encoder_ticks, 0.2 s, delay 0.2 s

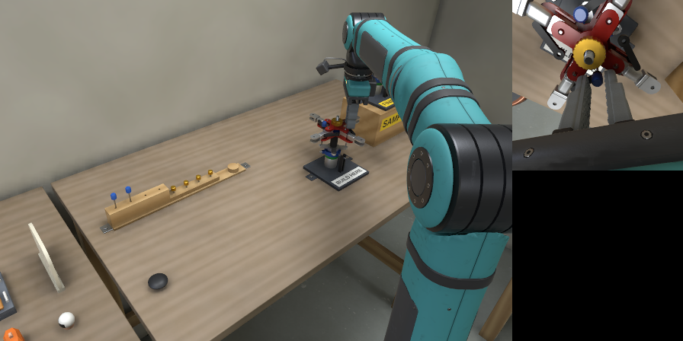R joints 41 2 94 -1 85 94, 523 -407 998, -1 -1 -100, 70 -71 -1, 17. Camera 0 378 1499, 60 -54 -59, -66 -76 2
2516,2068,3115,2040,3010,3119,17

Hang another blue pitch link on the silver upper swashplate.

2486,2056,3079,2037,3056,3137,24
